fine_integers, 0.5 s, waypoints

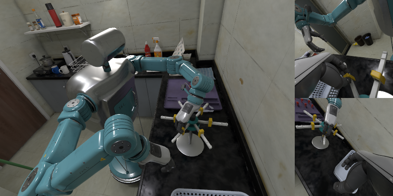R 489 -309 312, -24 -9 -97, 84 47 -26, 52, tips 15 14 124, 21 80 125, 4 80 125. L 523 -77 243, -3 -4 -100, 29 96 -5, 9, tips 15 -33 124, 25 -56 126, 7 -58 126. Base. Camera 621 -475 766, -42 66 -62, 89 44 -14
48909,-30900,31211,-15023,-25508,3063,5181,1496,1351,12412,2112,8021,12528,413,8044,12486,52334,-7663,24285,-4535,-30800,747,928,1511,-3268,12440,2452,-5634,12565,684,-5756,12559,0,0,0

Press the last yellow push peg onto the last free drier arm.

48942,-30897,31235,-15024,-25509,3062,5190,1479,1374,12400,2106,7995,12499,414,8050,12482,52393,-7662,25186,-4533,-30783,714,1846,1502,-2679,12469,2419,-6367,12590,687,-6431,12589,-7,24,0
